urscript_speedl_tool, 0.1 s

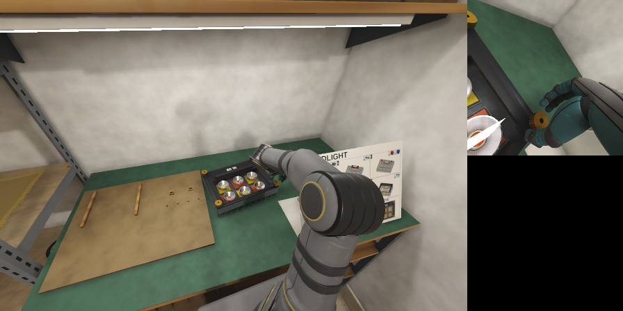R 176 541 516, 0 100 -1, 81 0 59, 40, tips 13 13 105, 18 65 105, 4 65 105. Base. Camera 619, 0 62 79, 100 0 0

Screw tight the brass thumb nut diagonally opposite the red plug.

speedl(in_tool([0.032, 0.043, 0.001, 0.00, 0.00, 0.00]), a=5)
rq_move(128)
set_thumb([0.000, 0.000, 0.000])
set_index([0.000, 0.000, 0.000])
set_middle([0.000, 0.000, 0.000])
set_base([0.000, 0.000, 0.00])
